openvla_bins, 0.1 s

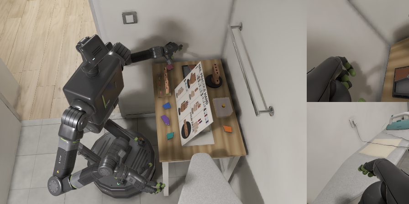R 11 329 1272, 80 -2 61, 47 66 -59, 96, tips 15 -12 123, 21 106 124, 4 106 125, -13 107 122, -28 104 102. L 155 -323 1912, 29 23 93, -71 71 5, 32, tips 16 -15 108, 16 -80 109, 7 -44 74, -10 -40 66, -21 -39 59. Base. Camera 1525, -5 -57 -82

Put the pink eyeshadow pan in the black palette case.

128 128 128 128 128 128 255 128 128 128 128 128 128 128 128 128 128 128 128 128 128 128 123 132 130 126 121 140 84 128 128 128 128 128 128 128 128 128 128 128 128 128 128 128 128 128 128
